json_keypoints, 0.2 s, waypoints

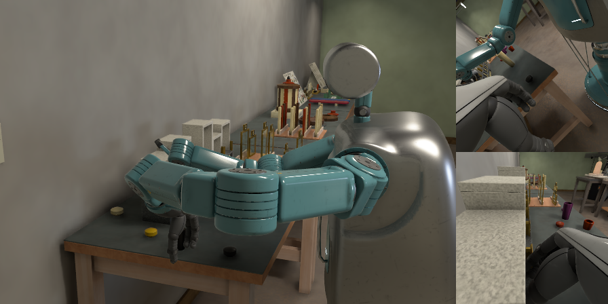R 692 -258 114, 58 -23 -78, -38 -93 -1, 51, tips 20 -12 123, 21 54 125, 4 52 124. L 442 257 142, 0 -1 -100, 8 100 -1, 61, tips 15 -8 124, 21 -85 125, 4 -84 125. Base. Camera 45 1150 612, 30 -92 -25, -95 -32 1
{"right": {"points": [622.6, -230.8, 208.1, 705.8, -225.4, 114.8, 679.1, -290.7, 114.0], "thumb": [20.0, -12.4, 123.1], "index": [21.3, 54.1, 125.2], "middle": [4.2, 52.2, 123.7]}, "left": {"points": [441.9, 257.8, 262.4, 445.4, 297.6, 142.1, 438.5, 216.6, 142.6], "thumb": [15.2, -8.2, 124.4], "index": [20.8, -84.6, 125.3], "middle": [4.2, -84.4, 125.3]}, "base": [0.0, 0.0, 0.000]}

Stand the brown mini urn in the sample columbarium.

{"right": {"points": [631.0, -230.9, 205.1, 714.3, -225.1, 111.9, 687.7, -290.4, 110.9], "thumb": [20.0, -12.5, 123.2], "index": [21.3, 54.3, 125.2], "middle": [4.3, 51.7, 123.4]}, "left": {"points": [441.8, 258.0, 262.2, 445.2, 297.7, 142.0, 438.3, 216.8, 142.5], "thumb": [14.8, -7.8, 124.4], "index": [20.7, -84.5, 125.3], "middle": [4.3, -84.6, 125.3]}, "base": [0.0, -0.2, 0.000]}
